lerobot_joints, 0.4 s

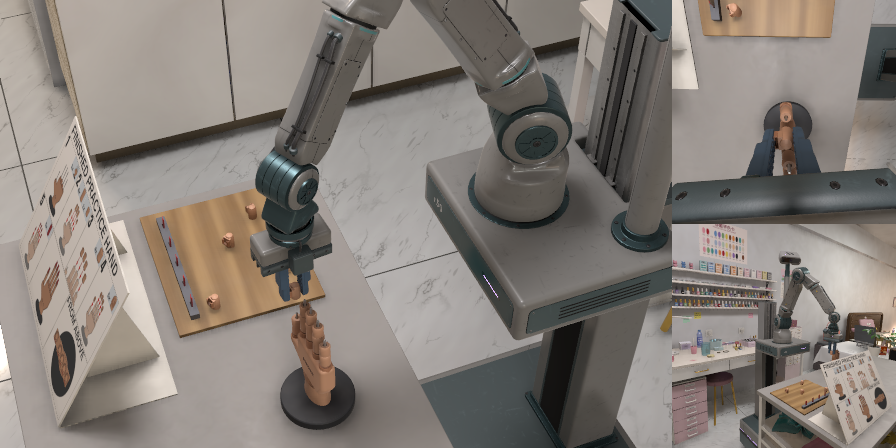R joints 16 27 30 122 -21 36 113, 473 64 197, 0 1 -100, -100 -9 -1, 20. Torso joints 605. Base. Camera 796 1143 1470, -24 -66 -71, -93 35 -1
{"j1.pos": 16.5, "j2.pos": 26.6, "j3.pos": 29.8, "j4.pos": 121.8, "j5.pos": -21.5, "j6.pos": 36.3, "j7.pos": 113.1, "grip.pos": 18, "t1.pos": 604.6, "forward.pos": 0.0, "left.pos": 0.0, "turn_left.pos": 0.0}

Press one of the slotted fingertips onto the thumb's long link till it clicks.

{"j1.pos": 14.8, "j2.pos": 29.1, "j3.pos": 27.9, "j4.pos": 122.5, "j5.pos": -24.0, "j6.pos": 33.1, "j7.pos": 115.3, "grip.pos": 10, "t1.pos": 604.8, "forward.pos": -0.1, "left.pos": 0.0, "turn_left.pos": 0.0}
